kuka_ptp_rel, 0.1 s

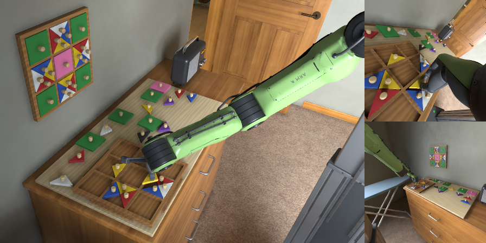R joints 15 33 68 -111 124, 370 -509 75, -3 -2 -100, -77 -63 4, 3, tips 15 33 125, 16 59 126, 6 43 71, -10 40 64. Torso joints 877. Base. Camera 863 -61 802, -64 -47 -61, -66 74 11

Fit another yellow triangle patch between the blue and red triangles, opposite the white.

PTP_REL {A1 -0.05, A2 0.01, A3 -0.03, A4 0.08, A5 0.01}
GRIP(0.0)
